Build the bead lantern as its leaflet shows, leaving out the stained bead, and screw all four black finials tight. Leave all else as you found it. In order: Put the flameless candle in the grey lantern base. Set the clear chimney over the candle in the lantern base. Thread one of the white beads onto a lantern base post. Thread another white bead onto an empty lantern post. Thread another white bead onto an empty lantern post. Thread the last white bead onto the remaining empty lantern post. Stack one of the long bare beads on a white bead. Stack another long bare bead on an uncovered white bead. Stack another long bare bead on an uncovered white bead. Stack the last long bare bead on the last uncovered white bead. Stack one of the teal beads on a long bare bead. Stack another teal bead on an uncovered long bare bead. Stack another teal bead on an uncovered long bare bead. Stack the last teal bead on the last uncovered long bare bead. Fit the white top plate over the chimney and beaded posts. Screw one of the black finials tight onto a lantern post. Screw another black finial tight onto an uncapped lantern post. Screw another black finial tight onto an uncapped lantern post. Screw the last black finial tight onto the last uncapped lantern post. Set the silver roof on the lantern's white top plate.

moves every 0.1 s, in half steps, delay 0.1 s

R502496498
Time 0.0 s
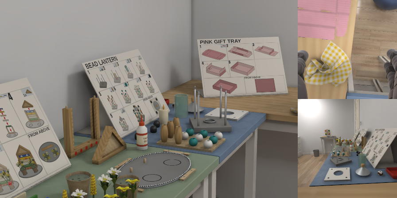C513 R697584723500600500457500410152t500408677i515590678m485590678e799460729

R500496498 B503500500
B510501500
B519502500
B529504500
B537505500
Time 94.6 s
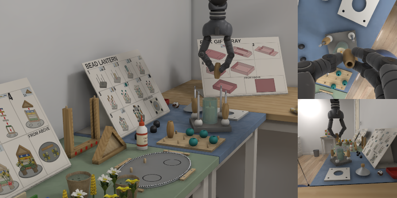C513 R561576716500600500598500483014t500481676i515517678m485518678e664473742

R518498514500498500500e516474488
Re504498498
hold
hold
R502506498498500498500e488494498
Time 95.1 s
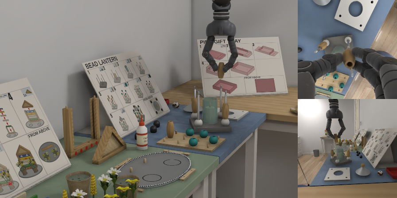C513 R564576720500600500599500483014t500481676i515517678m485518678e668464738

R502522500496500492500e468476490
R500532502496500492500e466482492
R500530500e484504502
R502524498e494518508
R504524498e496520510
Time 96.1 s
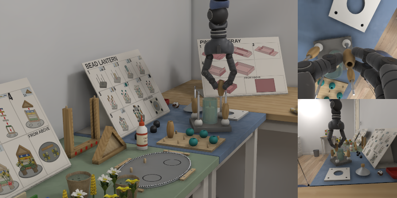C513 R564595720504600497599495484014t500481676i515517678m485518678e661467740

R502562498
R502550498
R502536498
R502518498
hold
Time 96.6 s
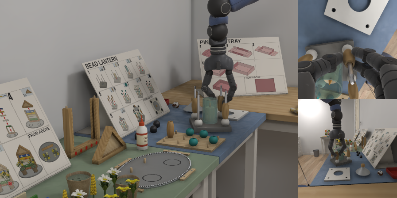C513 R564610720504600497599495484014t500481676i515517678m485518678e657477743

R502498498
hold
Rt500509497m500492497
Rt500504499i500496499m500496499
Rt500499500i500501500m500501500
Rt500498500i500502500m500502500
Rt500497500i500503500m500503500
Rt500497500i500504500m500504500
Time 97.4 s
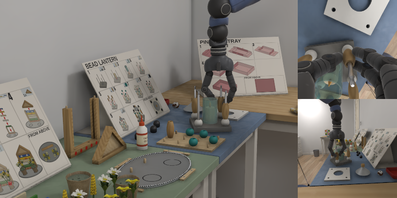C513 R564610720504600497599495484018t500479676i515519678m485520678e657478743

Rt500494500i500507500m500507500
hold
Rm500504500
Rm500501500
Rt500499500
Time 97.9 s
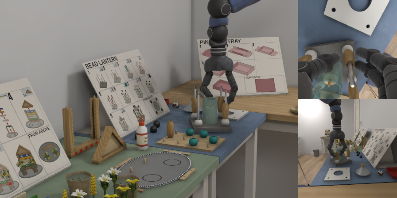C513 R564610720504600497599495484031t500473676i515526678m485527678e657478743

R502480498
R502452498500500502500
R502422496502500506500
R504402496504500506500
R498406492504502504500
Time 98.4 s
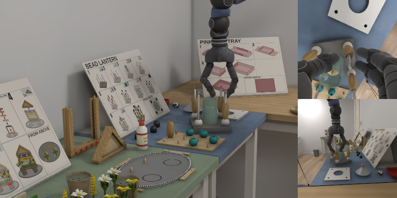C513 R564599720501600498599498484032t500472676i515526678m485527678e661472741

R486426482502502502500
R468454470502502500500e478504502
R453474457500504500500e454520507
R447484447500506500500
R447486445500506500500e430484487
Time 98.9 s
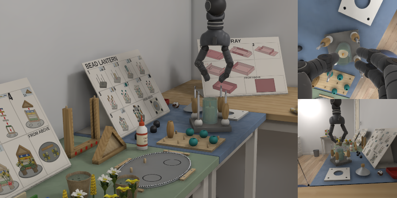C513 R556585713500600500598500481032t500472676i515526678m485527678e659466739

R447490445500506500500e428464477
R445492445498506500500e425446463
R439498439498506502500e417440453
R433504433498506502500e411456455
R429510429498508502500e409480463
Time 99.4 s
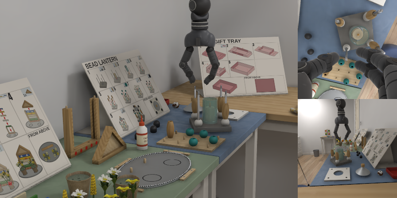C513 R540584698501600501597500475032t500472676i515526678m485527678e637453730

R429516429498508502500
R427526429498508502500
R427536427500506504500
R433550435500506504500
R443564443498506502500
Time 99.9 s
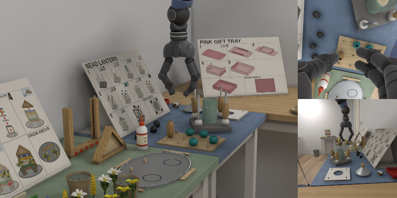C513 R519593677501600501595500469032t500472676i515526678m485527678e605449715

R459568459498506502500e432552493
R478564476e456558509
R494544492
hold
hold
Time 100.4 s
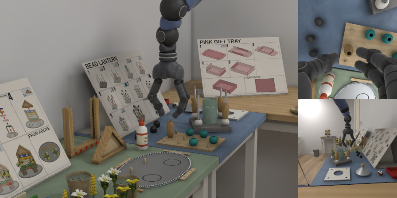C513 R513607671501600500594499466032t500472676i515526678m485527678e593458713

R502496498
hold
R502510500
R504526500
R504540498
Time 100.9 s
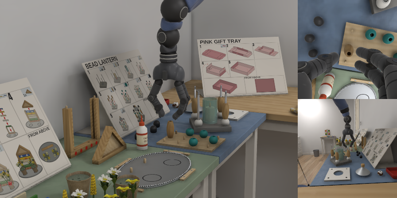C513 R513610671500600500594500466032t500472676i515526678m485527678e592460713

R502542498
R502538498
R502528498
R504518498
R504504498500500502500
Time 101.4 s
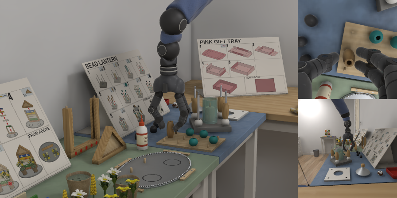C513 R513619671500600500594500466032t500472676i515526678m485527678e588464713

hold
R502496498
Rm500499500
Rt500504500i500495500m500495500
hold
Rt500504500m500495500
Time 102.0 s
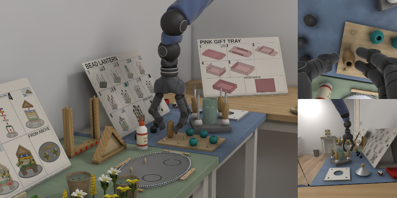C513 R513620671500600500594500466030t500473676i515526678m485525678e588464713

Rt500504500i500495500m500495500
Rt500504500i500495500m500495500
Rt500504500m500495500
Rt500501500i500495500m500495500
Ri500499500m500499500
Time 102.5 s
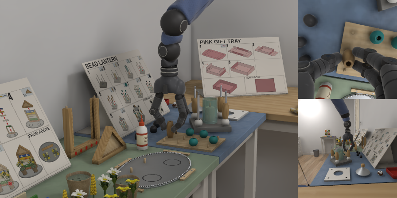C513 R513620671500600500594500466018t500479676i515519678m485519678e588464713

Rt500505498i500497498m500496498
Rt500510496i500494497m500493497
Rt500512496i500492497m500492497
Ri500493498m500492497
R502484498m500491497
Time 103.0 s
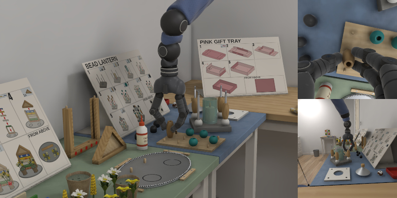C513 R513620671500600500594500466015t500480676i515517677m485517678e588464713

R502464498
R510442504
R522430516
R536420529
R551416541
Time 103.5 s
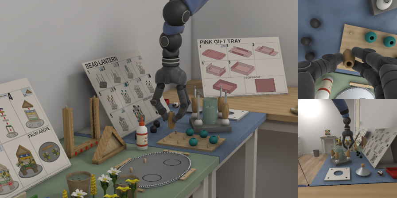C513 R515610673499600500594501466014t500480676i515517678m485517678e595459715

R557416547e593484541
R559418547500502498500
R559422549
R559424549e589504537
R557430545e583516537
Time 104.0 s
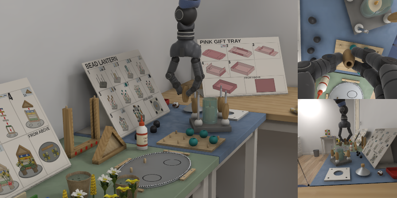C513 R529589685499600499594501465014t500480676i515517678m485517678e621454725

R549442539
R536460527
R518478512
R506492502
hold
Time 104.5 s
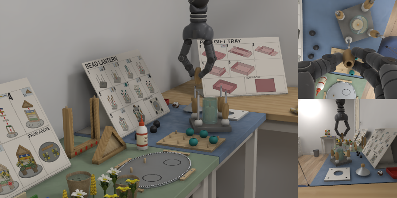C513 R540576694499600499594501465014t500480676i515517678m485517678e638457732

hold
hold
hold
R504496498
hold
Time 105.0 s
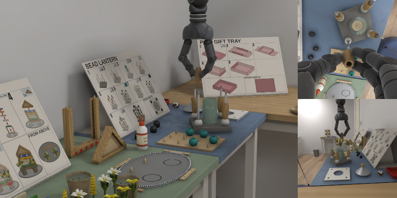C513 R540576694500600500594500465014t500480676i515517678m485517678e637456731

R502496498
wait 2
R502512496500502498500
R502528496
R502532498500500498500
R502528498
R504526498
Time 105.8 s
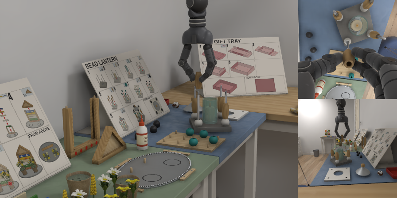C513 R540582694502600500594498465014t500480676i515517678m485517678e634458731

R504526496
R502536496
R502548498
R502560498
R502566498
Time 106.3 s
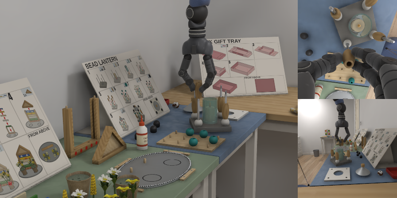C513 R540591694502600500594498465014t500480676i515517678m485517678e631461732

R502564498
R502556498
R502542498
R504528498
R504512498
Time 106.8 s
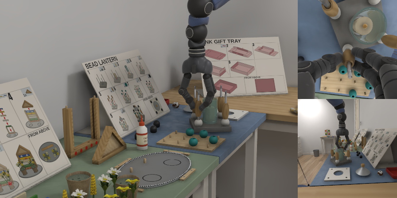C513 R540608694502600500594498465014t500480676i515517678m485517678e625468734

R502502498
hold
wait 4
R500496498
hold
hold
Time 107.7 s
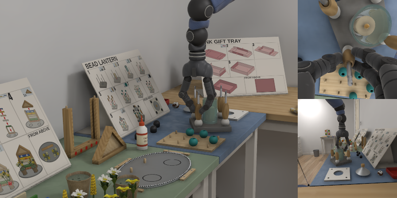C513 R540610694501600500594499465014t500480676i515517678m485517678e625469734

hold
Rt500505498i500497499m500495498
Rt500499500i500499500m500499500
Rt500498500i500502500m500502500
Rt500497500i500503500m500503500
Rt500497500i500504500m500504500
Rt500495500i500507500m500507500
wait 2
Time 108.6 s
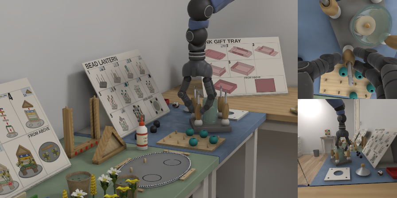C513 R540610694501600500594499465023t500476676i515521678m485522678e624469734

hold
hold
R502484498
R502462498
R502434498500500502500e530488504
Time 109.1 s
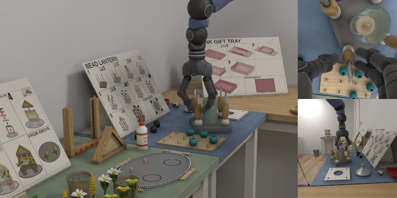C513 R540607694501600500594499465030t500473676i515525678m485526678e626467734

R502412496e536480501
R504412492
R504432486502500500500
R508468466
R513506440
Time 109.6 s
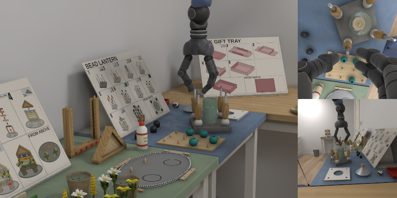C513 R541589691500600500594501465030t500473676i515525678m485526678e632461733

R519532420500502500500
R521540410
R521544410
R521548412
R519550414498502500500
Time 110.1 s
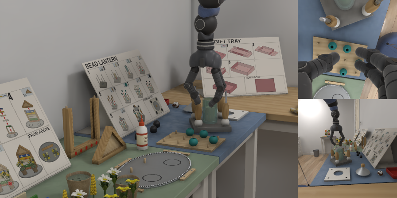C513 R545601669500600501593501464030t500473676i515525678m485526678e618459727

R519552416
R517552428
R513546448
R508532470
hold
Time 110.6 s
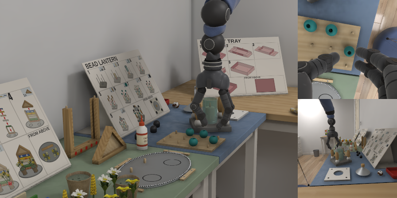C513 R548613653500600501593500463030t500473676i515525678m485526678e603460720

R502500496
hold
hold
R502514500
R502530500
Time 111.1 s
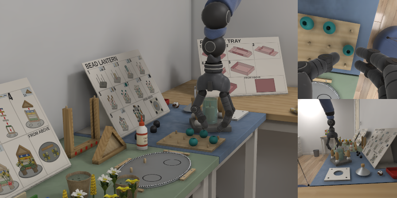C513 R548615653500600500593500463030t500473676i515525678m485526678e601462720

R502540500
R502536500e486534510
R504530498e490532510
R504522498e492524506
R502510498e496512504
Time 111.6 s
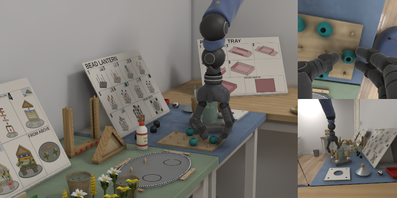C513 R549624653500600500593500463030t500473676i515525678m485526678e597467721

R502502498
hold
hold
Rt500503500i500496500m500495499
Rt500504500
Ri500496500m500495500
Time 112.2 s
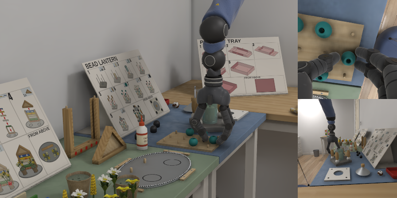C513 R549626653500600500593500463027t500474676i515524678m485524678e596468720

Rt500504500i500495500m500496500
Rt500504500m500496500
Rt500499500i500495500m500501500
Rt500502499i500499499m500498499
Rt500507497i500496498m500494498
Rt500511496i500494497m500492497
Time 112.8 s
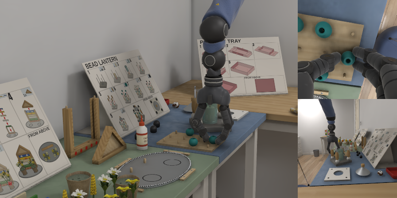C513 R549625653500600500593500463022t500476676i515520678m485521678e596468720

Rt500508497i500495498m500494498
R502494498t500507498
R502478498i500496499
R500460500
R498446512
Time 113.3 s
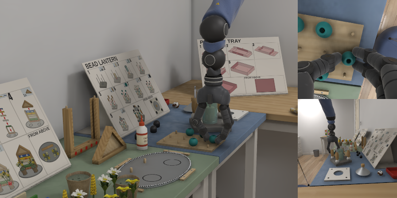C513 R549624653500600500593500463019t500478676i515519677m485521678e597468721

R494440530
R491434552m500493498
R487430564t500508497i500494498
R485426572t500510497m500492498
R485426572i500493498m500491498
